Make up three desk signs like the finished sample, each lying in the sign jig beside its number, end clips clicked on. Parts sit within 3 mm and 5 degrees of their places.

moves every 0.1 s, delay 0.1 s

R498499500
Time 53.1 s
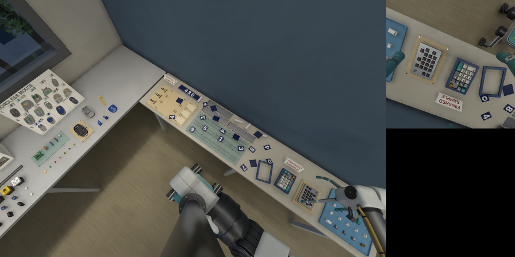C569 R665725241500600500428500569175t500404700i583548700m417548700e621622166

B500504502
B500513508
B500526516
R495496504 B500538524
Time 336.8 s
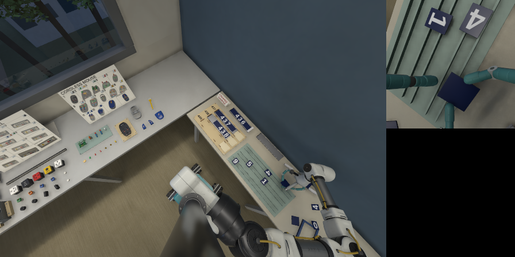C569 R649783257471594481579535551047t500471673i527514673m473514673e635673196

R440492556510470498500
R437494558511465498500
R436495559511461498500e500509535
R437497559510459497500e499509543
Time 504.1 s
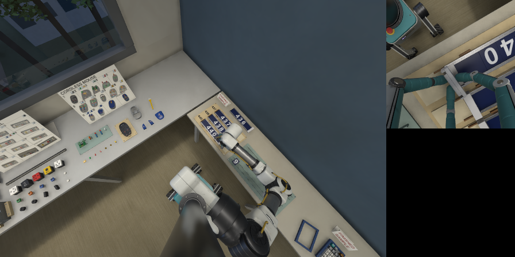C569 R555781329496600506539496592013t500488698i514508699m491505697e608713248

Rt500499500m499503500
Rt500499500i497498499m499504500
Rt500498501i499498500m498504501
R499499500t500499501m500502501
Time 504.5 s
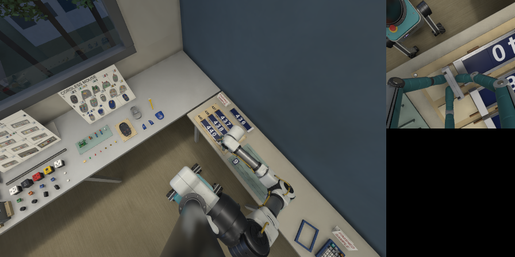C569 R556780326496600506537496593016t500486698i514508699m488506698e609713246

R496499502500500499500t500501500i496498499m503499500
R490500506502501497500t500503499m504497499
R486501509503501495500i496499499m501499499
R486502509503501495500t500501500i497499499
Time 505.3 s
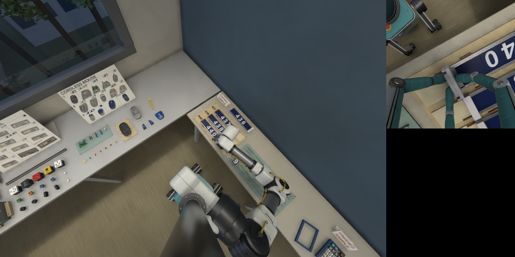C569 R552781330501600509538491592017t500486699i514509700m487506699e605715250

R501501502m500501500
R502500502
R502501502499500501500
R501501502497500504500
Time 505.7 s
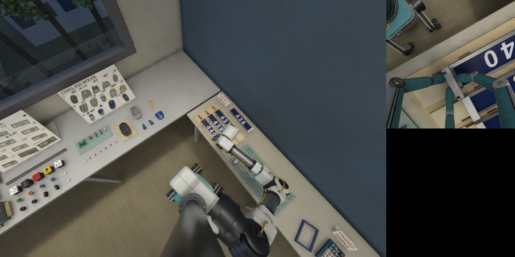C569 R553782330501600509538491592018t500485699i514509700m486506699e605715250

R500502502496500505500m500501500
R498502502497500505500
R497502502498500503500
Rt500499500i498498499m500502500
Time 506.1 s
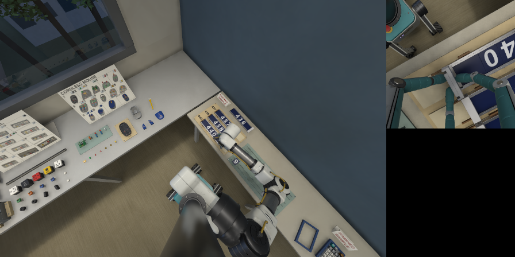C569 R553783331497600506538495592018t500485699i514509700m486506699e605714250

Ri499499500m500501500
Rt500501500i501500500m501500500
Rt500499500i502501501m499500500
Ri503501501m499501500
Rt500497500i503502501m498502500
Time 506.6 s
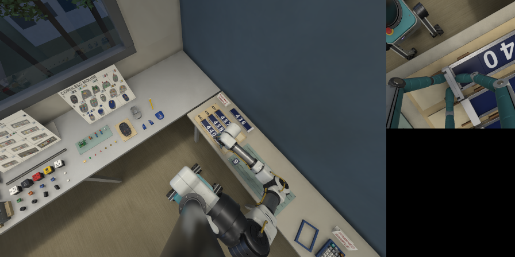C569 R553783331496600505538497592019t500484699i513509699m485506699e605714250

Rt500497500i504502500m497502500
Rt500496500i506503501m497502500
Ri507503501
Rt500499500i506503501
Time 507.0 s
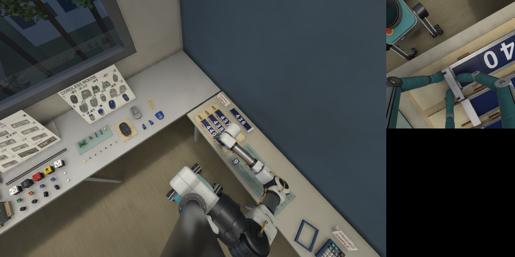C569 R553783331496600505538497592027t500480699i516510699m482509699e605714250

Ri506503501
R498498501499501499500
R498494501497501498500
R497489503496501497500
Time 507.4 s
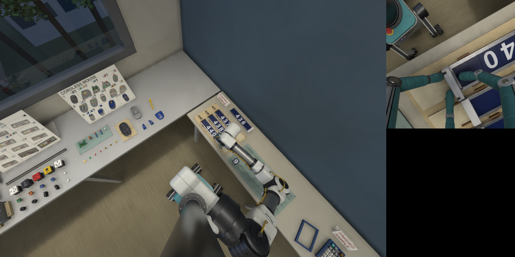C569 R552783331496600505538497592031t500480699i521513700m481509699e605714251

R496485505495501496500i499499500
R495487507496501497500t500499500i497498500m500501500
R493492510
R494499509499501499500
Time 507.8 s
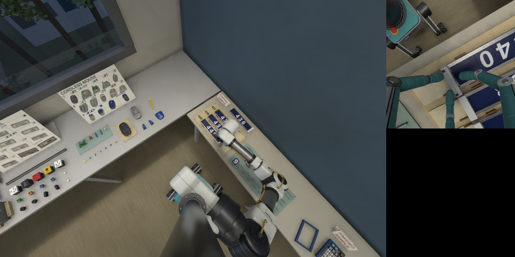C569 R552779332499600500539500592031t500479699i520512700m481510699e603713255

R496506507
R497510503
R498512501e499501499
R497513501
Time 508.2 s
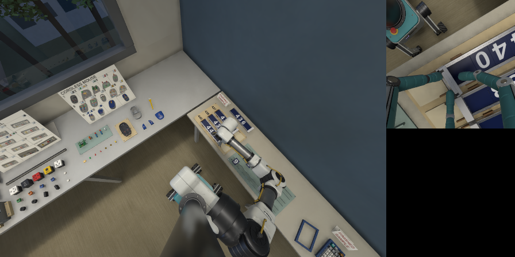C569 R551780334500600499540501592032t500477699i519511700m481510699e601712259

R496512502t500504499i495497498m504499499
R495510502t500509498i489493496m510495497
Rt500500501i501500500m499502501
R500505498t500497501i505502502
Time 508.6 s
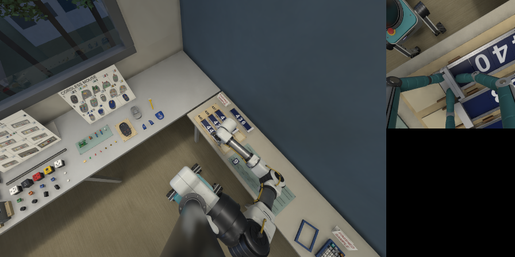C569 R551783335500600500540500592019t500483698i513508697m486507698e601713258

Rt500496501i508504504m495505502
Ri509504504m495505502
Rm494505502
Ri510504505m493505503
R500503499t500497500i512506505m491506502
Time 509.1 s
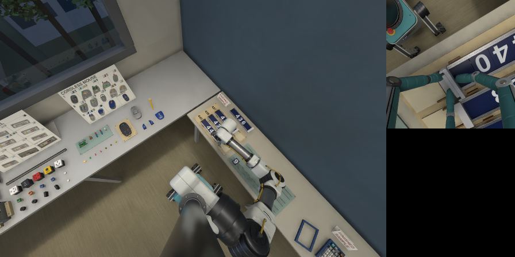C569 R551783335500600501540500592023t500479699i514509697m485508698e601713258

R500495499t500496500i514506505m490507502
R501487498i515507505m490507502
R505486492t500497501i513506504m491507502
R509490487500500500500t500500501i501500500
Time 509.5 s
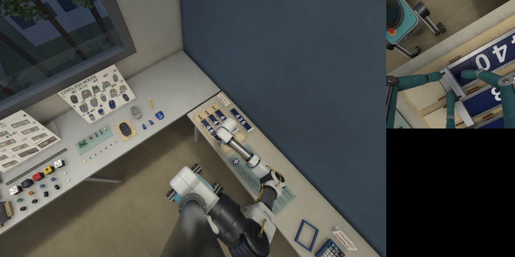C569 R551781334500600500540500592044t500475700i528515703m475515700e602712257

R508499487503500502500t500502500i493497498m502498500
R505505491505500504500i492496497m505496499
R502509496505500504500m505496499
R500509499m503498499
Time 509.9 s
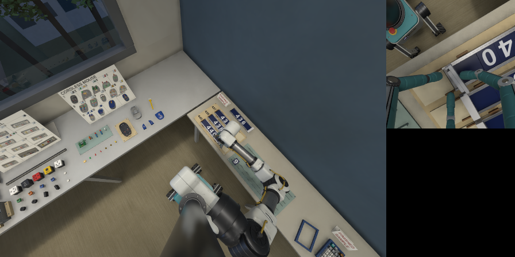C569 R553781331497600503540498592036t500477700i521512700m478513700e605713253

hold
R498503500
hold
Rt500503500i497499500m501500501
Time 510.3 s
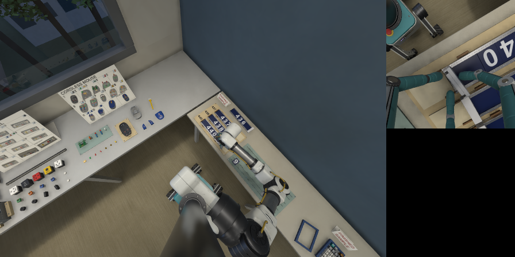C569 R553783331496600505540497592033t500477700i520512700m481510699e605714250

Rt500505500i496498500m503499501
R498500501t500505500i496498500m503499501
Rt500504499i495497499m505498499
Rt500512496i484491495m515491494
R499500500t500518493i476486490m523487490
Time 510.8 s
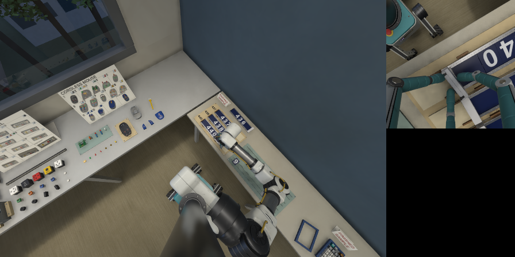C569 R553783331496600505540497592020t500484699i515509699m486508699e605715250

Rt500508497i487493495m511494496
Rt500500501i492494497m501506502
Rt500497502i495493498m497510503
R499498500t500497502i498494499m497510503
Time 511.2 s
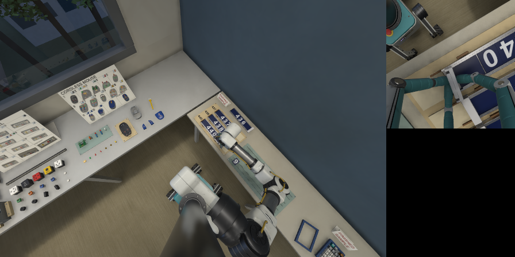C569 R553783331496600505540497592009t500490697i513509698m493499696e605715250

R499497500t500496501i499495499m497509502
R499497500i498498499
Rt500498500i497501499m499501500
Rt500499500i498501500m499499500
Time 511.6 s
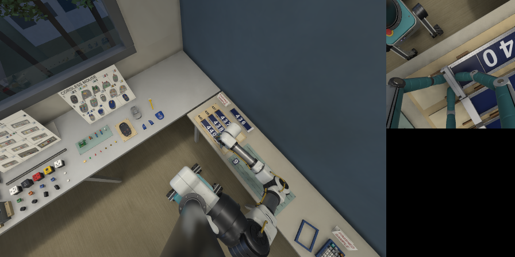C569 R553783331496600505540497592018t500485699i515507699m488508699e605714250

hold
Rt500502500i496498499m503498499
Rt500503499i494497498m504498498
R498498500m504498499
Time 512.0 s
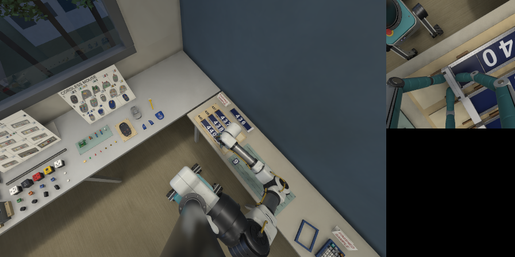C569 R553783331496600505540497592018t500485699i515508699m487507699e605714250

R498497500t500502500i496498499m502500500
Rt500500501i497499499m501501500
Rm501502500
Ri498499500m500502501
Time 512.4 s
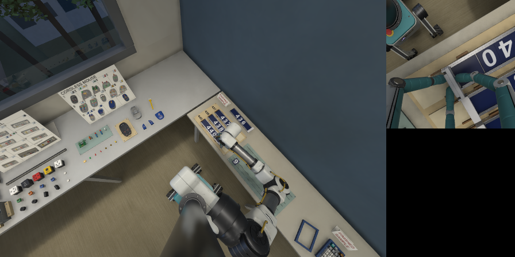C569 R553782331496600505540497592016t500486699i514508699m488506698e605714250

R499499500i499499500
Rt500499500m500501500
hold
R499499500
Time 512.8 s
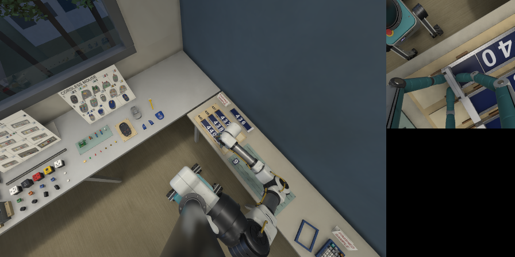C569 R553782331496600505540497592017t500486699i515508699m487507699e605714250

R499496500i499499500
R500494498i499500500m500501500
R504493489
R509494481
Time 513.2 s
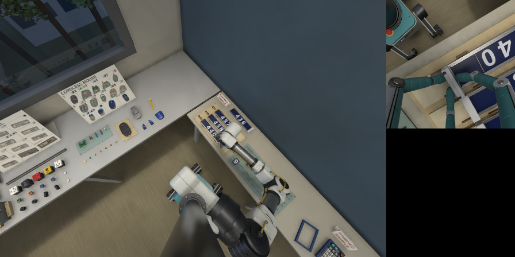C569 R553781331496600505540497592018t500485699i515508700m487507699e605714250

R509496481
hold
hold
hold
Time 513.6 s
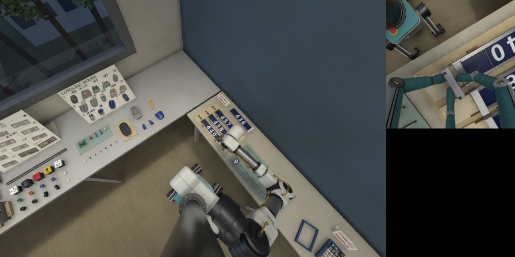C569 R556780326496600505540497592019t500485699i515509700m487507699e608714246

hold
R492501504502500497500e498499505
R487502508504500495500
R485503510504500494500
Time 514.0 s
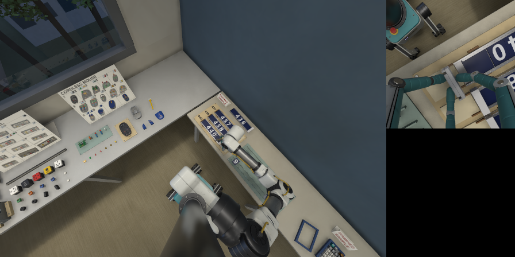C569 R556780326496600506540496592019t500485699i515509700m487507699e608714246

R488503510503500495500
R492504506502500497500
R495504504
R499503502
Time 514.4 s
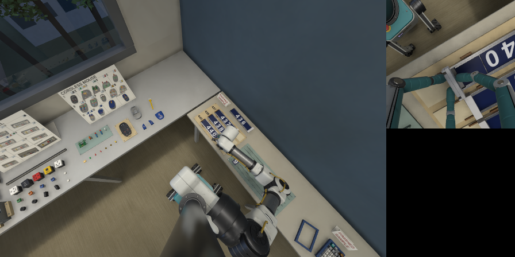C569 R552782329502600509540491591019t500485699i515509700m487507699e605715249

R501501502
R502500502
R502500502
R501501501498500502500
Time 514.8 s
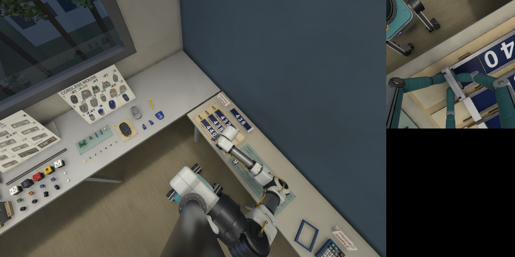C569 R553782330502599510540490591019t500485699i515509700m487507699e605715249

R500502501497500504500
R499502502497500505500
R498502502497500504500
R497501502
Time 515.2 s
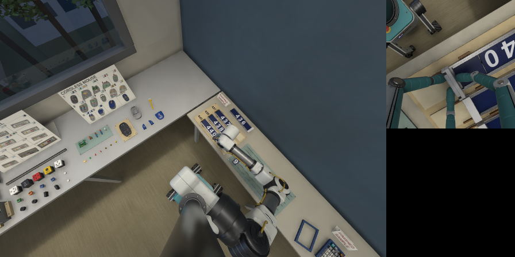C569 R553783330498600507540494591018t500485699i514508699m487507699e605715250

hold
R497501501
Rt500499500i501500500m500501500
Rt500498500i502501500m499501500
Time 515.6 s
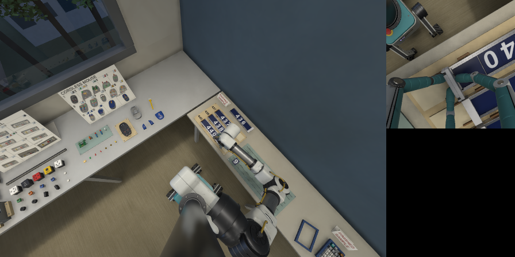C569 R553783331497600506540496592018t500485699i514508699m486507699e605715250

Rt500498500i503501500m498502500
Rt500497500i504502501m498502500
Rt500496500i505503501m497502500
Rt500496500i506503501m498501500
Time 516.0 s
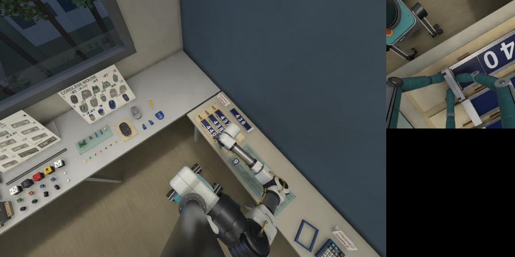C569 R552783331497600506540496592023t500482699i515509698m484509699e605715250

Rt500497500
R498496500498500499500i504502501
R498492501497500498500
R496488504496500497500i503501501
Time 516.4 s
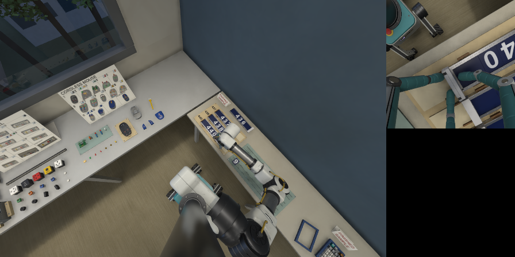C569 R552783331497600505540497592030t500480699i520512699m483510699e605715251

R495486506495500496500i499499500
R494490509i498499500
R494495511
R495502509t500503499i495498498m504498499
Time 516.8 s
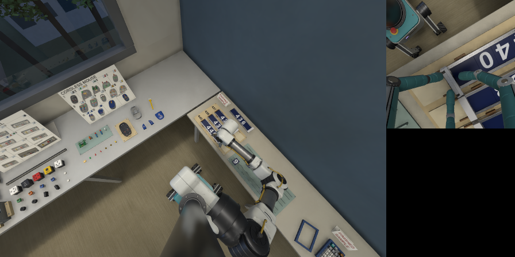C569 R551779333500600500540500592030t500478699i519511700m483510699e602712257

R496508505t500507498i490494497m509495497
R498511502t500500501i500500501m498501501
R499512500t500497502i504502502
R499511500t500496502m495504502
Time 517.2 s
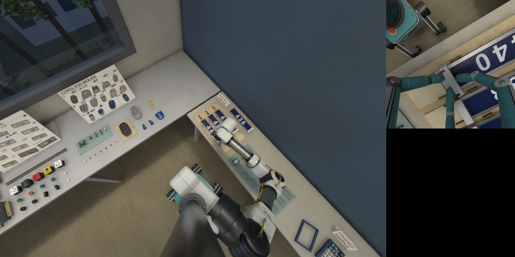C569 R551782334500600500540500592024t500481699i516509699m484508699e601713258

R499509500t500499500
R499508499
Ri503502501
Rt500499500i504503502m498503501
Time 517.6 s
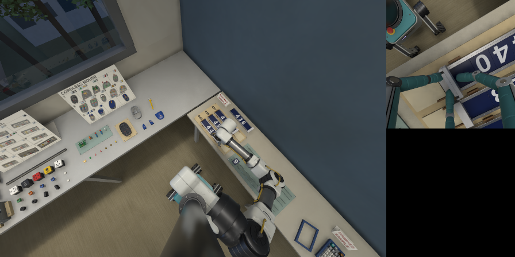C569 R551783335500600501540499592026t500479699i516509698m483508699e601714258

Ri505503503
Rm497504501
Rt500498500i506504503m497505501
R500501499t500496500i508505504m495506501
R500491499i509505504
R502487495t500495501i510506504m494507501
R507488489m495505502e512494493
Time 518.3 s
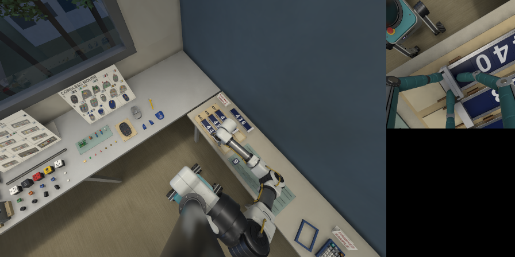C569 R551783335500600501540499592030t500478699i518511699m482511699e601714258

R508494486502500501500t500501500i498499499m499500500
R507502489505500503500i495497498m502497500
R503507494506500504500t500502500m503496499
R500509498
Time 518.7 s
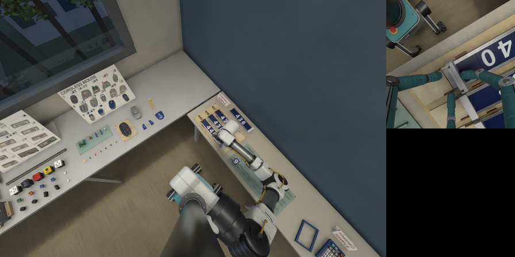C569 R553780331499600502540498592038t500476699i522513700m478514700e605713254

R499508500
Ri499499500
hold
hold
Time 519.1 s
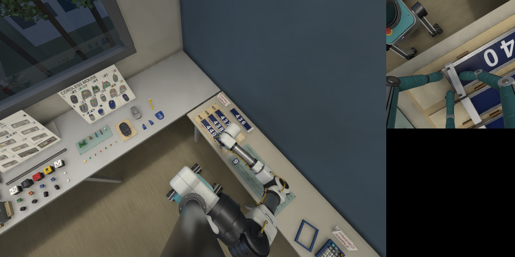C569 R553783331497600506540496592032t500477700i520512700m481510699e605714250

Rt500505500i496497500m503499501
hold
Rt500504500i495497500m504499501
Rt500505498i493496498m506497498
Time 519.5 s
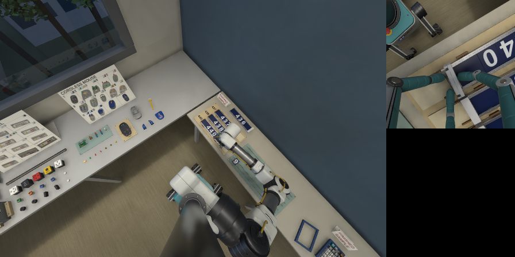C569 R553783331497600506540496592025t500482699i518510699m483509700e605714250

Rt500513496i484491494m516491494
Rt500499500i499500500m499500500
R499500500t500495502i501501502m496504502
Rm494507503
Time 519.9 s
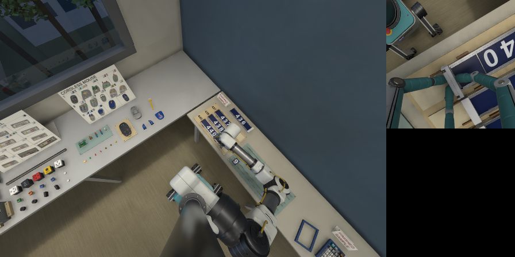C569 R553783331497600506540496592016t500486698i514508698m488504698e605714250

Rt500497502m497505502
R499498500t500500501
Ri502501501
Ri502501501m499501500
Rt500500499
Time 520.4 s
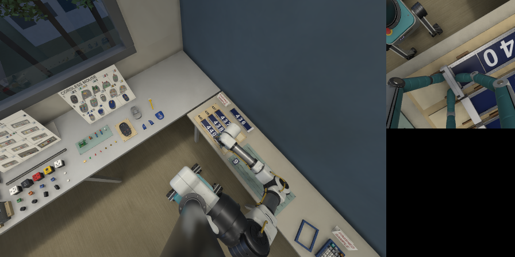C569 R553783331497600506540496592022t500483700i514508700m484510700e605714250

Rm500499499
Ri501501500m501498499
hold
R498498500m501499500
R498496500500500501500i499500500
R499493498500499501500
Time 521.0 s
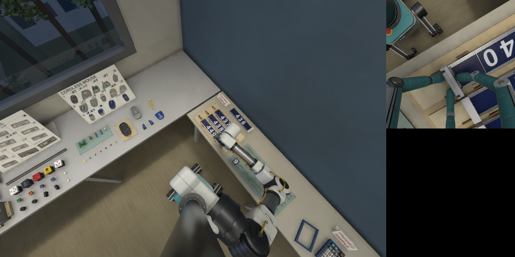C569 R553783331497600506540496592023t500483699i516509700m485509699e605714250

R506492491499495501500
R512492485499491500500
R512495485500491500500
hold
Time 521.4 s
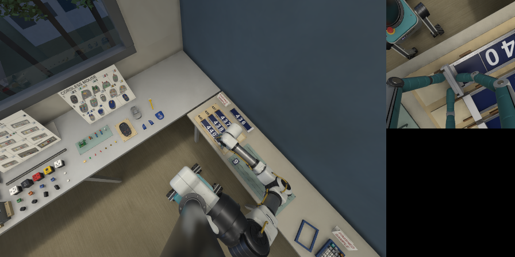C569 R555780328495600505535497594022t500483699i515509700m485508700e609712247

R501499496500498500500
hold
hold
R499499500
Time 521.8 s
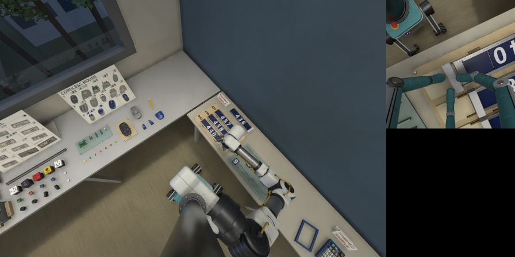C569 R556780327495600505532497595022t500483699i515509700m485508700e610712246

R497499502501502499500
R494500506503504496500
R491502508503505495500
R490502509503504495500
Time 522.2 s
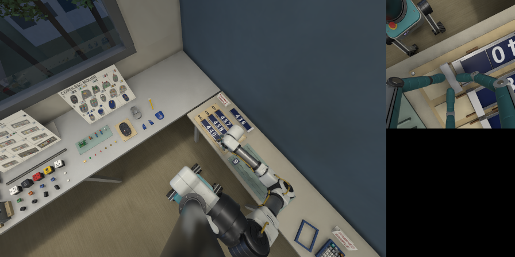C569 R556780328497600507534495594022t500483699i515509700m485508700e609713247

R492503507
R495504504
R497504502501500499500
R500502502
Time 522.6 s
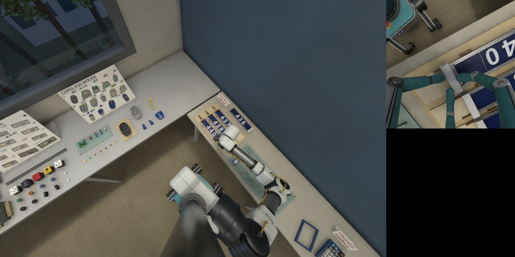C569 R554781330501600509536492593022t500483699i515509700m485508700e606714249

R501501502t500501500i499499499m501501500
R502500502
R502501502499500501500
R501502502497500503500
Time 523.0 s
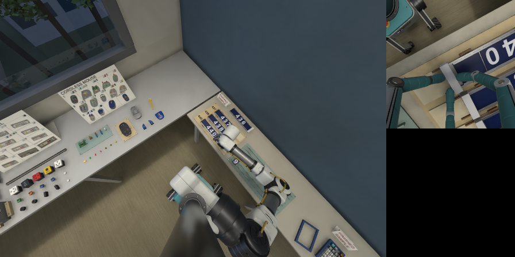C569 R555782331501600509536491593022t500483700i516509700m485508700e606714249

R500502502497500504500i498499499
R498502502497500504500i497499499
R497502502498500503500m501502500
R497502502
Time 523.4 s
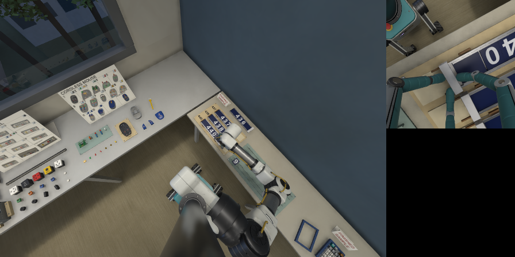C569 R555783331497600506536495593022t500483700i516509699m485508699e606714250

Rt500495500i502501500m497505500
Ri502502500m496506501
Rt500496500i503502500m495507501
Rt500499500
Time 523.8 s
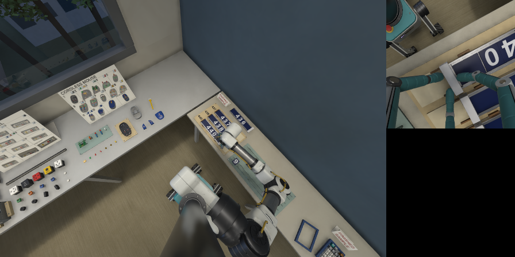C569 R554783331496600505536496593026t500479700i517510699m484508698e606714250

R499499501499501500500i502501500m495507501
R499495501497502498500i502501500m494507502
R497490502496503497500m494507502
R495485505495503496500i500500501m494507502
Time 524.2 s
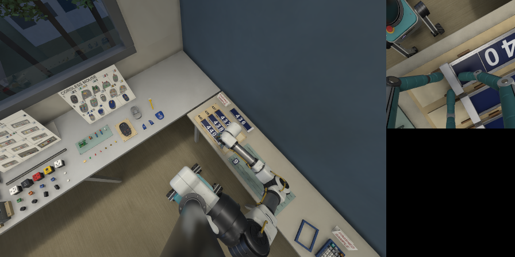C569 R554782331497600504538498593030t500478699i519511699m483511699e605714251

R491486507496503497500m499501501
R489491509i499499500m502496500e492494518
R489499509m503495499
R492506506
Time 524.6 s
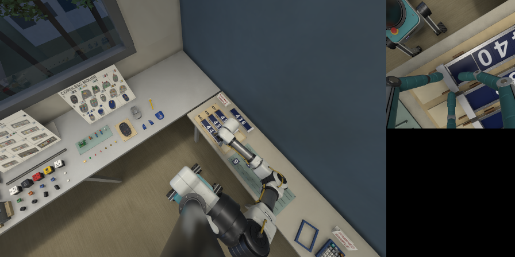C569 R552779333500600500540500592032t500478699i519511700m480513700e603712256

R495510503
R498512500
R499513499t500501500
R499515499i498499499m501500500
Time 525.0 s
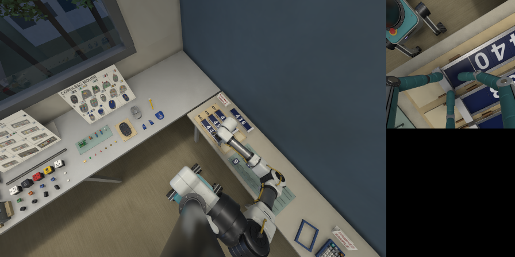C569 R551780335500600500540500591031t500478699i518511699m481511699e602712259

R499516499t500506498i491495497m508495498
R499516499t500513497i483490494m517490495
Rt500520494i477487490m525485491
Ri484491493
